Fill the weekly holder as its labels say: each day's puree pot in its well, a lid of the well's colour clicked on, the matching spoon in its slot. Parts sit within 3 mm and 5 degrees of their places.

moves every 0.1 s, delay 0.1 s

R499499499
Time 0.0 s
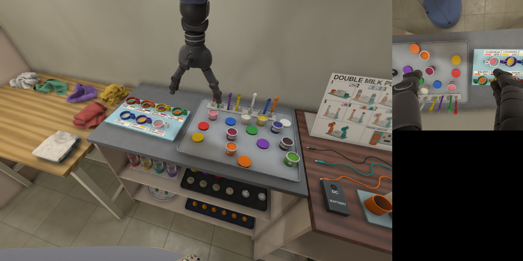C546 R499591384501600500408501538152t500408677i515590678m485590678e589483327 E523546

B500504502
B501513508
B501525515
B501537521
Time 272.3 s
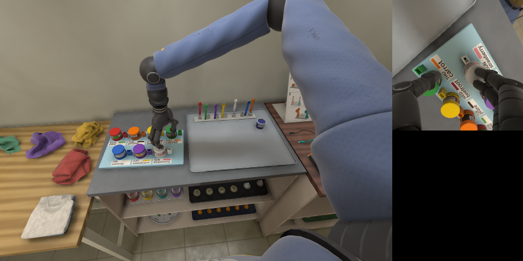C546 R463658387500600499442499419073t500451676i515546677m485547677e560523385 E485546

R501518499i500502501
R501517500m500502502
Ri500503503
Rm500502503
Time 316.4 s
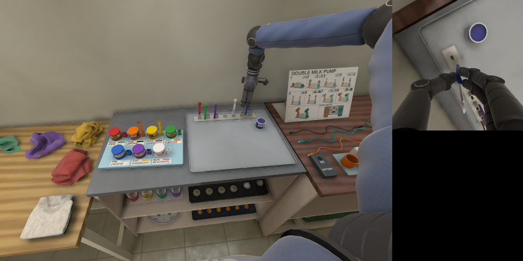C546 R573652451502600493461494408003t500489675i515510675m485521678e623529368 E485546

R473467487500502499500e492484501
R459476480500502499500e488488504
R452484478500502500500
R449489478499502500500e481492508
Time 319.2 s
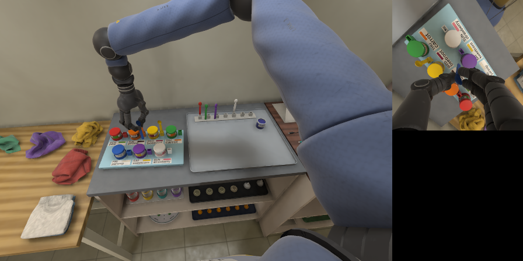C546 R431638387502600493440495421003t500489675i515509674m485521678e532517382 E485546

R471508485
R478508489
R487508493
R493508496
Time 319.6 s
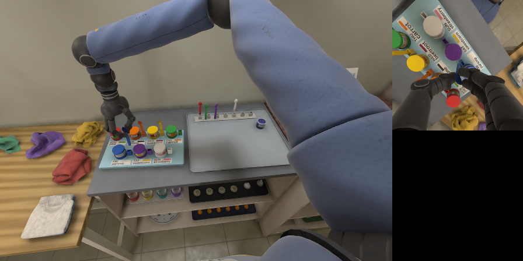C546 R418641381501600493438495422003t500489675i515509674m485521678e520521380 E485546

R497504498
hold
hold
hold
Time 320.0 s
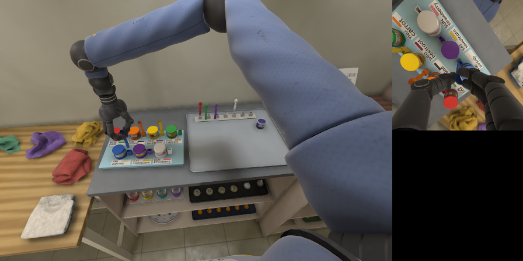C546 R417644380501600493438495422003t500489675i515509674m485521678e519523380 E485546

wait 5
R500500499
hold
hold
hold
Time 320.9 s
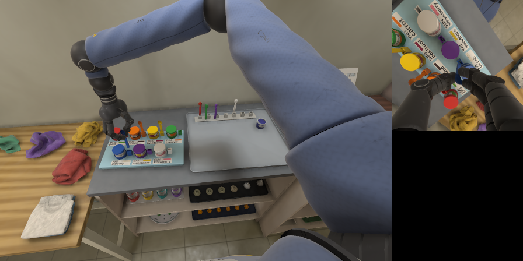C546 R417644380501600493438495422003t500489675i515509674m485521678e519523380 E485546

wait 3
R500499494503500500500
R499500489507499500500
R499502487509499500500
R499503488508499500500
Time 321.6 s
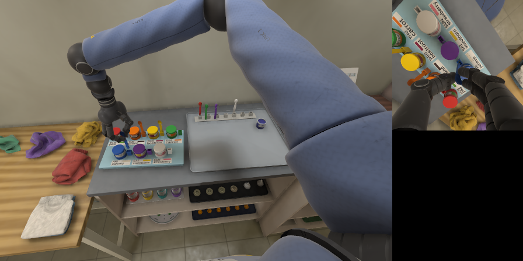C546 R417644378501600499439500421003t500489675i515509674m485521678e519522379 E485546

R499505493
R499506497
R500507499500500499500
R500506499e495502499
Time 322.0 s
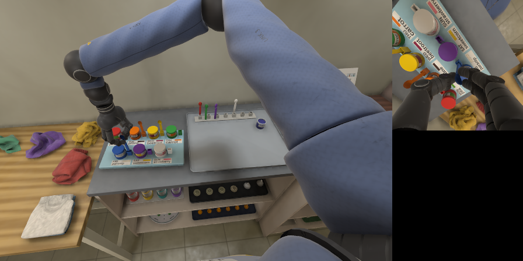C546 R417648376501600504439504421003t500489675i515509674m485521678e516522379 E485546

R499508499501498500500
R499510498501495500500
R499511498500493500500
R499510498500492500500
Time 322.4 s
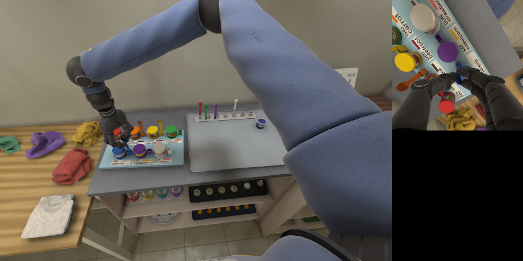C546 R417651376501600505443505418003t500489675i515509674m485521678e515523379 E485546

R499508498500493500500
R499504498500495500500
hold
hold
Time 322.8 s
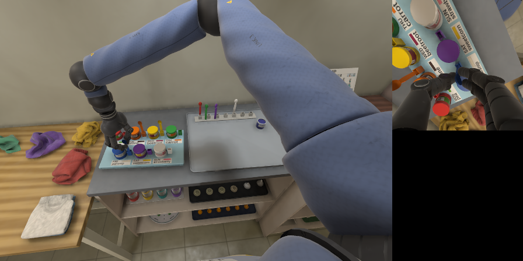C546 R417655376501600505451505413003t500489675i515509674m485521678e515525379 E485546

Ri500497499
Rt500501500i500499500
Rt500499500i500501500m500501500
Rt500498500i500502500m500503500
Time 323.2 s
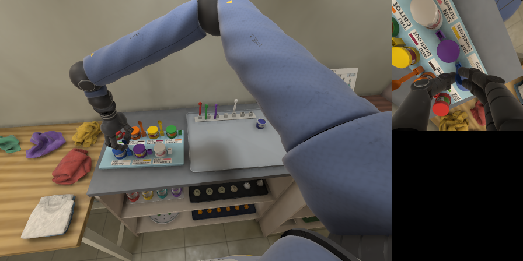C546 R417654376501600505451505413003t500489675i515510675m485521678e515525379 E485546

Rt500496500i500503500m500504500
Ri500503500m500503500
Rt500493500i500504501m500499500
Rt500494501i500505502m500496500
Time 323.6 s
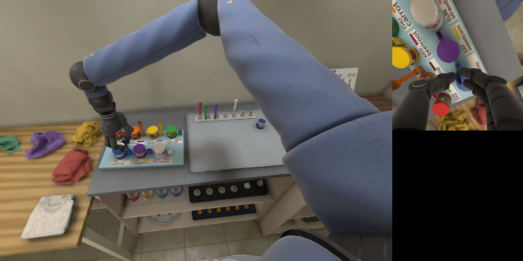C546 R417654376501600505451505413011t500485675i515513675m485524678e515525379 E485546

Rt500495501i500505502m500497500
Rt500497501i500505502m500498500
R499498499
R499490499
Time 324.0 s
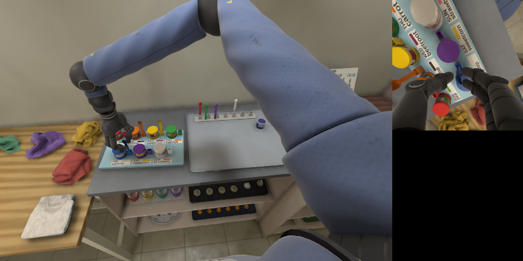C546 R417654376501600505451505413018t500479676i515519677m485521678e515525379 E485546

R500479499t500499500
R500467499500501500500
R502460500500502500500e507477496
R516464507500508500500e521480500
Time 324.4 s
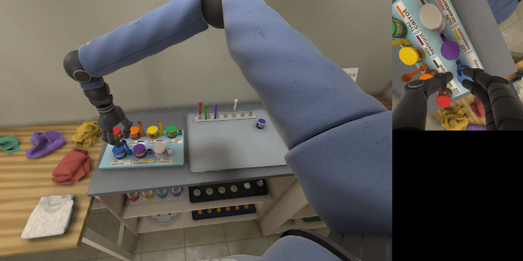C546 R417644376500600505450504413019t500478677i515520678m485521678e517520378 E485546

R532473516500515501500e536489506
R542483522499518501500e545497509
R544490524499518501500e543497507
R545494524499518500500e540486501
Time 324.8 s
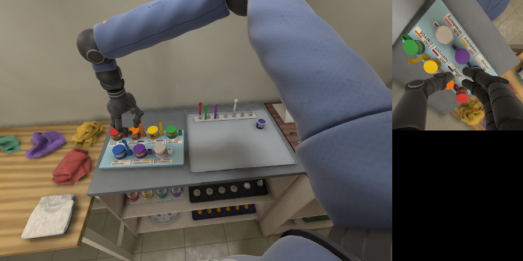C546 R431634384500600505433503426019t500478677i515520678m485521678e531513380 E485546

R544495522499518500500e540487500
R544495522500518500500e542497502
R545497523500518500500e544504503
R545499524500517501500e543506502
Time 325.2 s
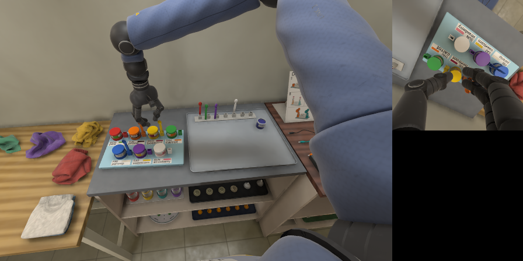C546 R453632396500600504413502450019t500478677i515520678m485521678e555509381 E485546

R545499524500517501500e542506500
R545498523500518500500e542507499
R545498523500518500500e541507498
R544498523500518501500e538508497
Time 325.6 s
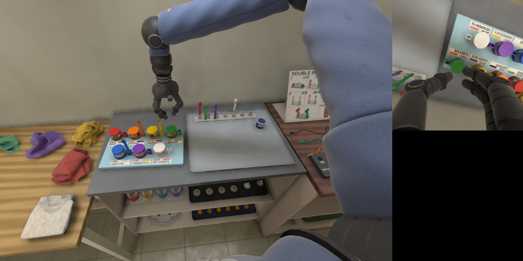C546 R470632405499600504404500471019t500478677i515520678m485520678e569511381 E485546

R545499523500518501500e539507495
R546499523500518500500e538508494
R545498523501518500500e537507493
R545499523501518500500e534508493
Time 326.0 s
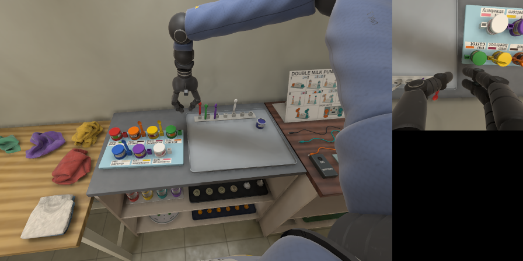C546 R492632417499600504400498502019t500478677i515520678m485520678e590513378 E485546

R544498523501517500500e533507492
R545498523501518501500e533508491
R545498523501518501500e530508491
R545499523501518500500e528508491
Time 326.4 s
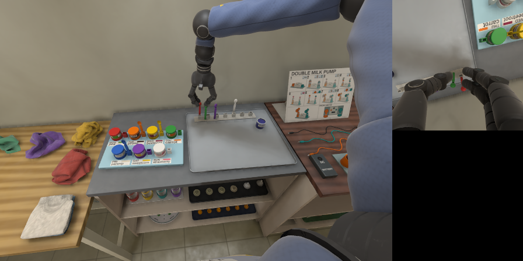C546 R510632426498600505403497525019t500478677i515520678m485520678e602515375 E485546

R544499523501518500500e525509492
R544500523501518500500e523509492
R545501522501518500500e522509492
R545501522501517500500e521510492
